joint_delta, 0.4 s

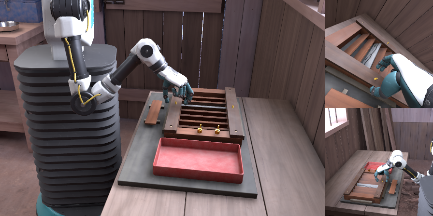R joints 4 8 136 -1 -98 15, 402 -274 85, 2 -1 -100, 98 -22 2, 54, tips 15 12 124, 24 81 125, 7 81 125, -10 40 66, -22 39 59. Torso joints 295. Base. Camera 247 -1334 603, 9 88 -46, 100 -9 1

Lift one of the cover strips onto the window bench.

R482497487496532500501t500500500i500501500m500500500r500500499l500500500 B500500500
